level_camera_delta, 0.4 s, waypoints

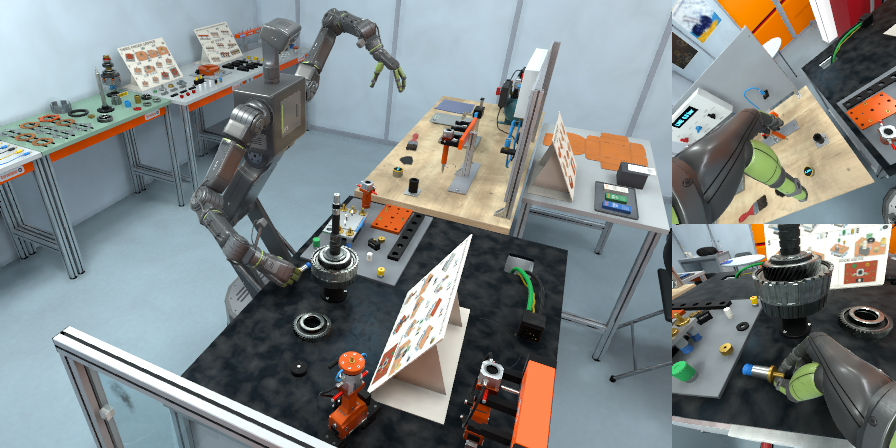R -104 964 1209, 39 74 55, 81 1 -59, 0, tips 15 37 124, 16 56 125, 6 44 69, -10 40 61, -21 39 55. L 213 550 1865, 0 100 0, -92 0 39, 96, tips 15 12 123, 21 -106 124, 4 -106 125, -13 -107 122, -28 -104 102. Base. Camera 1834, 2 54 84, 100 -3 0

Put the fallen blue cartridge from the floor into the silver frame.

R500493501495500505500t501514495i502487495m500500497r500501497l500500498 L500500500500500500500 B500500500
